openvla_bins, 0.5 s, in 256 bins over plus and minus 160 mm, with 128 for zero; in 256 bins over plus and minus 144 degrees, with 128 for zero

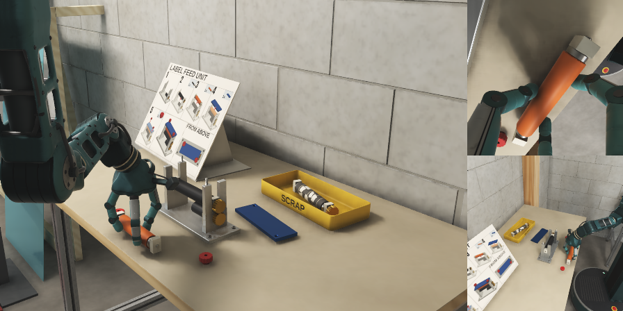R -209 159 1123, 0 94 33, -78 21 -59, 56, tips 0 -19 155, 39 23 153, -39 23 153. Base. Camera 552, 0 -94 -33

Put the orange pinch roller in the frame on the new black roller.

154 59 128 128 128 128 72 128 128 128 128 128 128 128 128 128 128 128 128
